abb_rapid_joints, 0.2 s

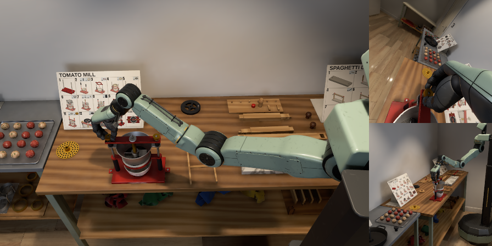R joints -67 59 56 4 -79 -6, 363 763 1049, 0 1 -100, 28 96 1, 20, tips 20 34 149, 30 72 150, 8 73 150, -13 52 67. Torso joints 623. Base. Camera -422 375 1948, 70 7 -72, 8 -100 -2
MoveAbsJ [-67.2,59.3,56.4,4.5,-78.7,-6.0], vmax, fine, tool0;
g_MoveTo 19.6;
Set_thumb [20.2,33.8,148.8];
Set_index [30.4,72.3,150.3];
Set_middle [8.5,72.6,149.6];
Set_ring [-13.5,51.7,67.0];
Set_torso [623.0];
Set_base [0.0,0.0,0.0];

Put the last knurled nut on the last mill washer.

MoveAbsJ [-69.9,58.9,57.0,-6.7,-79.5,10.0], vmax, fine, tool0;
g_MoveTo 4.7;
Set_thumb [21.8,50.3,144.5];
Set_index [28.5,62.2,147.0];
Set_middle [8.3,66.7,147.3];
Set_ring [-13.4,51.8,66.9];
Set_base [0.1,0.0,0.0];
